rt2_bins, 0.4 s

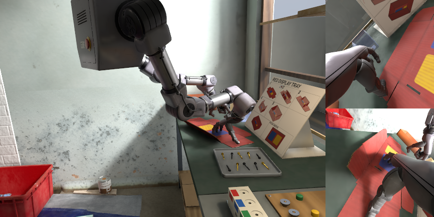R 508 -87 -4, -1 0 -100, 13 99 0, 96, tips 15 -38 106, 29 132 104, 5 134 105, -19 133 102, -45 125 82. L 676 134 27, -5 8 -100, -80 59 9, 33, tips 15 -13 111, 24 -79 112, 5 -43 74, -11 -40 66, -27 -37 60. Base. Camera -312 -893 450, 49 84 -25, 85 -52 -5

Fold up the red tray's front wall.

0 128 128 128 128 128 128 0 129 129 128 128 128 128 128 128 128 128 128 128 128 128 128 127 127 127 128 128 128 167 128 128 128 128 128 128 128 128 128 128 128 128 128 128 128 128 128 128
